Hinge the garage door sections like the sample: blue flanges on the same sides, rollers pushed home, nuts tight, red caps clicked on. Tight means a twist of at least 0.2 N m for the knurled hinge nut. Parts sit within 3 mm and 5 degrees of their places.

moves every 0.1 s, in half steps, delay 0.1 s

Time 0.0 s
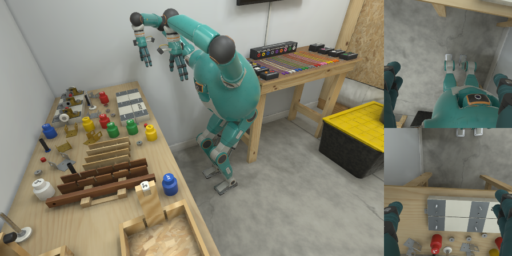C535 R422589568500600500547500412126t500425646i512574647m488574647e446547637 L480583488501600500453500588126t500575645i512426647m488426647e526546434

hold
R500492500e515480500 L502492501e483512493
R502476501e541442495 L502476501e460522488
R503458499499500502500e561410488 L502462501499500502500e450520490
R503452499e566402482 L502454501e451512497
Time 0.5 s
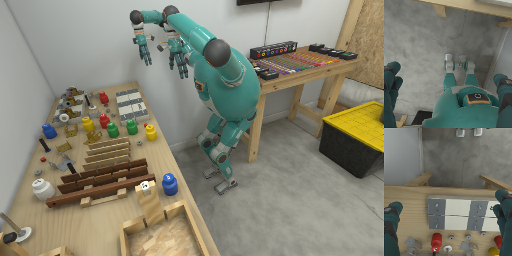C535 R422584568500600500547500412126t500425646i512574647m488574647e454536635 L480578489500600500453500588126t500575645i512426647m488426647e520549433

R500456500e559408477 L500458500e462502502
R497472501e534436481 L498474499501500498500e482492501
R496494498501500498500 L496494498
hold
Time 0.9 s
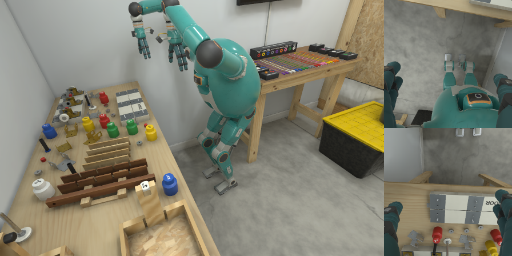C535 R422578568500600500547500412126t500425646i512574647m488574647e462522632 L480571489500600500453500588126t500575645i512426647m488426647e515548433

L498502499
L500496500500500500500
hold
R500500500 B500500499
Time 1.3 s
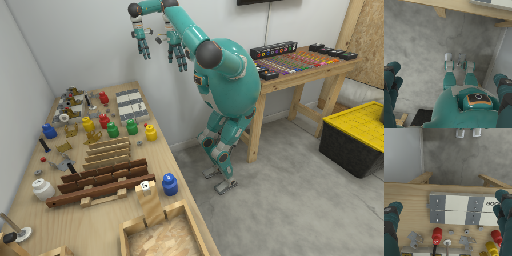C535 R422578568500600500547500412126t500425646i512574647m488574647e461522632 L480572488500600500453500588126t500575645i512426647m488426647e515549433

B503503492
B508507478
B514512462
B519515448
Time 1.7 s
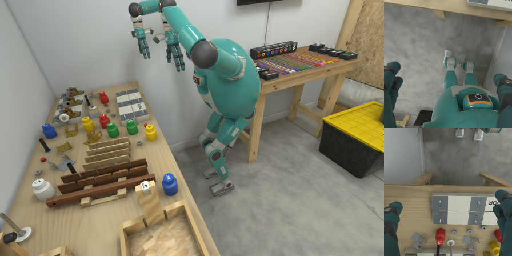C535 R422578572500600500541500409126t500425646i512574647m488574647e465522632 L474572489500600500459500591126t500575645i512426647m488426647e506549431

B524518437
B526520432
B526521429
B525520431
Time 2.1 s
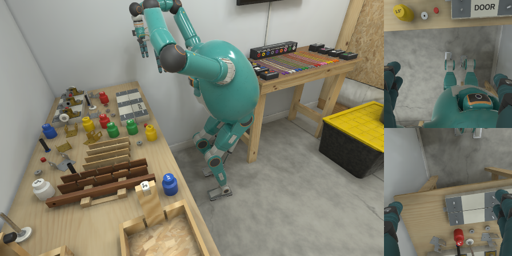C535 R420578584500600500520500402126t500425646i512574647m488574647e475522634 L453572491500600500480500598126t500575645i512426647m488426647e475549428

B524519436
B520516446
B515512459
B509507474
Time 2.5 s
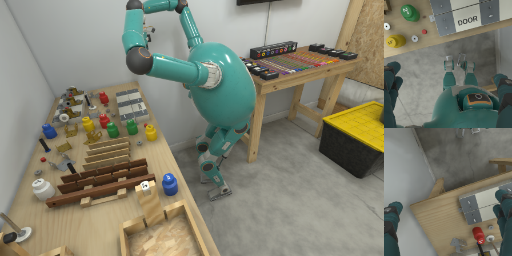C535 R421578592500600500505500400126t500425646i512574647m488574647e484522634 L439572496501600500495500600126t500575645i512426647m488426647e450549430

B504503488
B502504490
B504510479
B507517462
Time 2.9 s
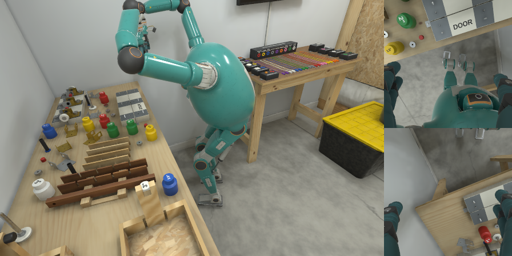C535 R423578595500600500501500400126t500425646i512574647m488574647e487522633 L438571498500600500499500600126t500575645i512426647m488426647e443549432

B511523448
B513527437
B515530431
L500500500 B515530430
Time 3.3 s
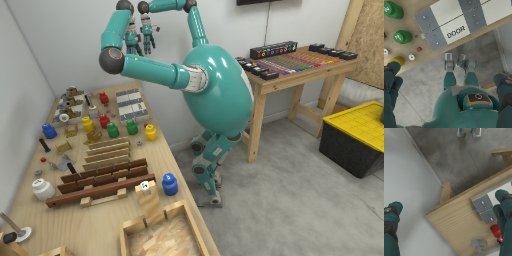C535 R430578600500600500483500401126t500425646i512574647m488574647e500522627 L427572502500600500517500599126t500575645i512426647m488426647e421549436

B515529432
B513527438
B511523446
B508517460
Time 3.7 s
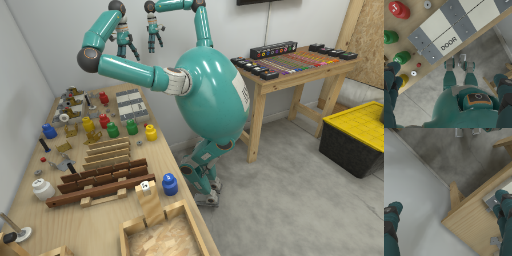C535 R439578605500600500465500406126t500425646i512574647m488574647e513522618 L417572509500600500535500594126t500575645i512426647m488426647e399549446

B505510475
hold
hold
hold
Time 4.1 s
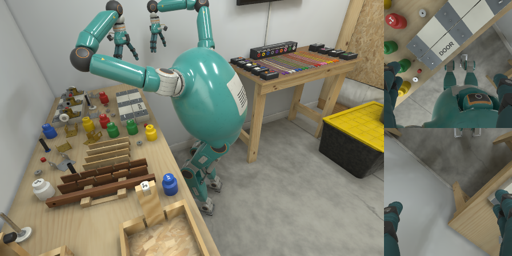C535 R441578606500600500461500408126t500425646i512574647m488574647e515522616 L415572511500600500539500592126t500575645i512426647m488426647e394549449

hold
hold
hold
hold
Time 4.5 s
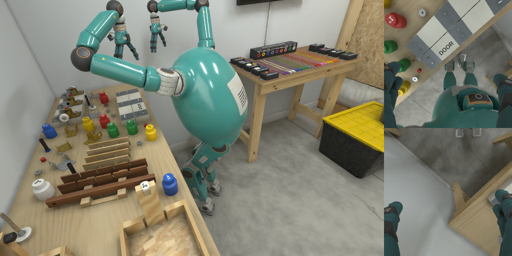C535 R441578606500600500461500408126t500425646i512574647m488574647e515522616 L416572511500600500539500592126t500575645i512426647m488426647e395549449

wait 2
R501498503
R506496507499500502500
R510496513
R515494517498500504500e521504507
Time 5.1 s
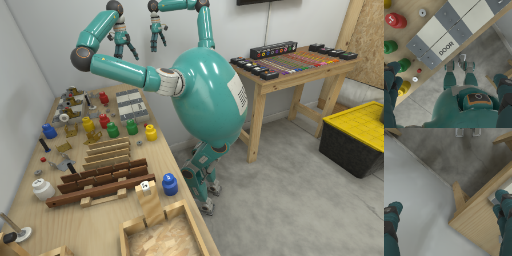C535 R442578608500600500461500408126t500425646i512574647m488574647e517523617 L416572511500600500539500592126t500575645i512426647m488426647e395549449

R515492521500498506500e527506507
R519492523500498506500e530510510
R522494526498498506500e533514516
R525494528495496507500e536516517
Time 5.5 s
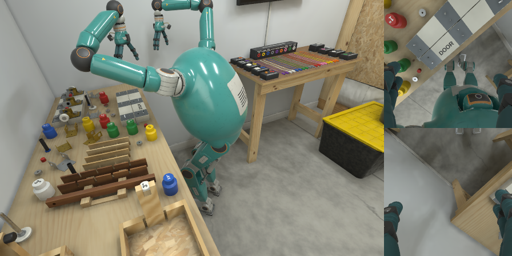C535 R446576613495600499462497408126t500425646i512574647m488574647e523525619 L416572511500600500539500592126t500575645i512426647m488426647e395549449

R527496528495494507500e539520520
R527500528497494507500e538526522
R527504528495492507500e538530524
R526508526492490508500e534534527
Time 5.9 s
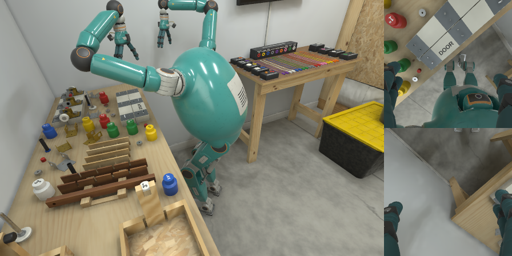C535 R452576619489599493468490406126t500425646i512574647m488574647e532531624 L416572511500600500539500592126t500575645i512426647m488426647e394549449

R523512523492488508500e534538529
R521518517492486508500e528542531
R517522511492482508500e521546533
R510524506492478508500e512548533
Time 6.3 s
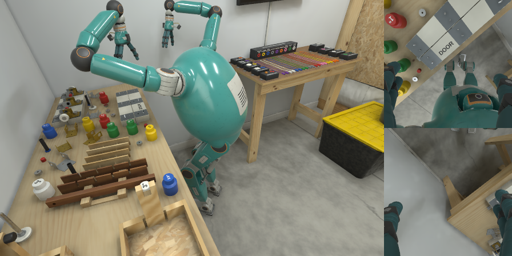C535 R456580622484598486481483403126t500425646i512574647m488574647e538540631 L416572511500600500539500592126t500575645i512426647m488426647e395548449

R506526500493476506500e503550534
R500528494493474506500e497550533
R495530487493470506500e488550534
R491528481493466506500e479550535
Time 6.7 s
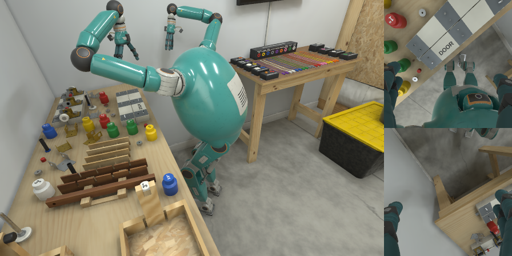C535 R456586620483596477502477403126t500425646i512574647m488574647e538551638 L416572511500600500539500592126t500575645i512426647m488426647e395549449

R487528473496464505500e470544531
R481526466500462504500
R481524462502462505500
R480518459502460505500e453524520
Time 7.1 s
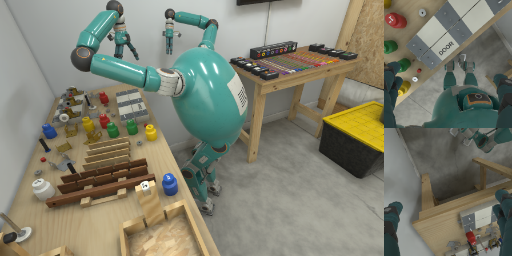C535 R453591614486595472527477407126t500425646i512574647m488574647e530560645 L416572511500600500539500592126t500575645i512426647m488426647e395549449

R481516457505460504500e446518517
R480512455507460503500e443508511
R481512456508460501500e445502508
R484508455510460502500e445494503
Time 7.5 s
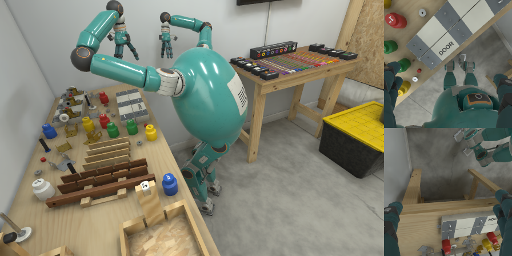C535 R448594603494596474558483420126t500425646i512574647m488574647e518562647 L416572511500600500539500592126t500575645i512426647m488426647e394549449

R487506458512462503500e448492500
R490504461514464503500e452486495
R493504465514466502500e456482493
R494500467514468502500e458480491
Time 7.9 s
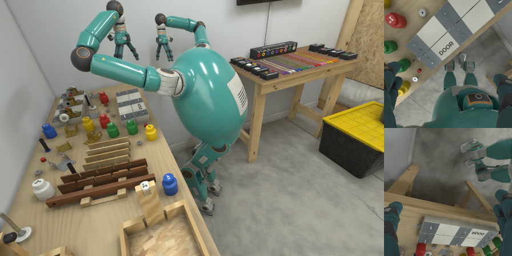C535 R446595595498599483577491437126t500425646i512574647m488574647e508559647 L416572511500600500539500592126t500575645i512426647m488426647e394549449

R494500472514472502500e461480490
R497500477513474499500e466476488
R498502480513478499500e471474486
R499500482513482501500e477480488
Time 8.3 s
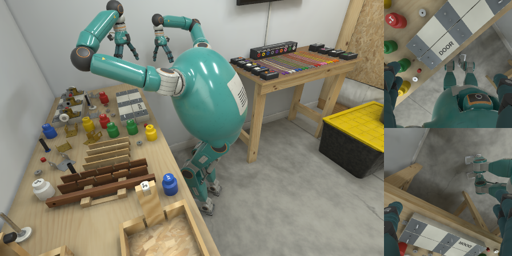C535 R446595591500600494588497452126t500425646i512574647m488574647e500554644 L416572511500600500539500592126t500575645i512426647m488426647e395548449

R499498487510484502500e482484491
R499498491508486501500e484488491
R500500494506490500500e490488492
R500500496504494500500
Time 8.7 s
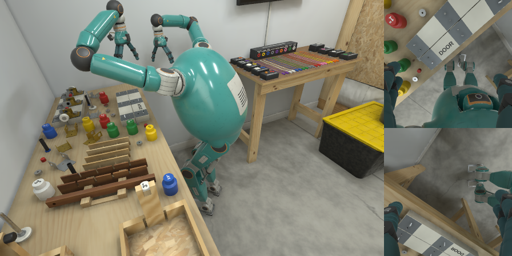C535 R446595589500600499591500459126t500425646i512574647m488574647e497551642 L416572511500600500539500592126t500575645i512426647m488426647e394549449

hold
R501500498
hold
hold
L498502495t500499500i500501500m500501500
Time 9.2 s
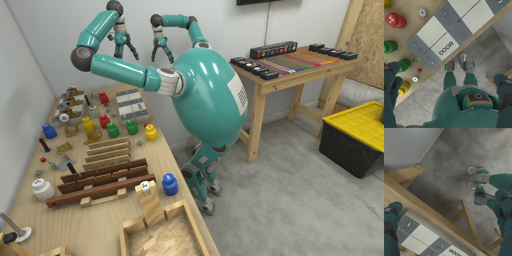C535 R446595588500600500592500460126t500425646i512574647m488574647e496551642 L416572511500600500539500592126t500575645i512426647m488426647e395549449

L482514469500498500500t500491500i500509500m500509500e512498451
L466530441t500488500i500512500m500512500e530492406
L454540416500496500500t500489500i500511500m500511500e542500381
L448546405500496500500t500491500i500511500m500511500e544520382
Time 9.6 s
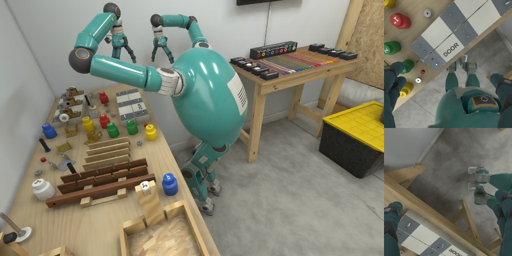C535 R446595588500600500592500460126t500425646i512574647m488574647e496551642 L409577500500600500538500593110t500564646i512437647m488437647e400548432

L445548402500496500500t500493500i500511500m500511500e545534391
L445548402500496500500t500494500i500511500m500511500
L445546402499496502500t500494500i500511500m500511500
L444548399499496502500t500494500i500504500m500504500
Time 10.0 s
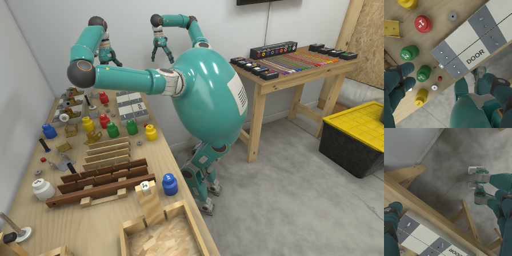C535 R446595588500600500592500460126t500425646i512574647m488574647e496550642 L397588479501600500535500594090t500556646i512450647m488450647e411556410

L443548401499496502500t500493500i500504500m500504500
L445548402499496502500t500492500i500504500m500504500
L445546402497496501500t500499500
L445546402497496501500t500483499i500516499m500516499
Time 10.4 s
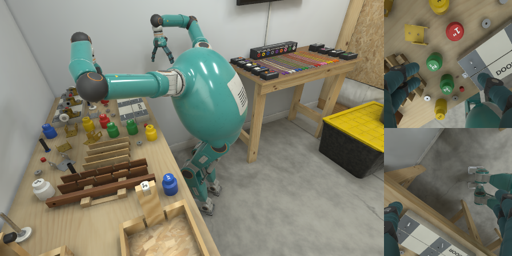C535 R446595588500600500592500460126t500425646i512574647m488574647e496550642 L387597460500600500532500595078t500549646i512454647m488454647e425559397

L445548402500496500500t500498500i500501500m500501500
L446548400500494500500t500498500
L445546402t500504500
L445548402499496502500
